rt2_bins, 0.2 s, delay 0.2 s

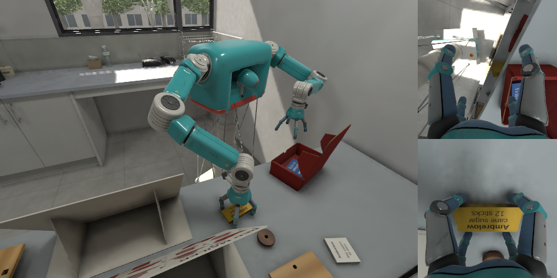R 442 -417 12, 0 0 -100, 83 56 0, 94, tips 0 -54 123, 53 0 123, 0 53 123, -53 0 123. L 359 98 115, 0 1 -100, 74 68 1, 126, tips 0 73 123, 73 0 123, 0 -73 123, -73 0 123. Base. Camera 687 -786 630, -61 56 -57, 68 74 0

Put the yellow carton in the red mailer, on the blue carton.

0 128 128 128 128 128 128 111 128 135 128 117 128 127 128 117 127 140 128 127 128 128 128 128 128 128 0 128 128 128 128 128 128 128 128 128 128 128 128 128 128 128
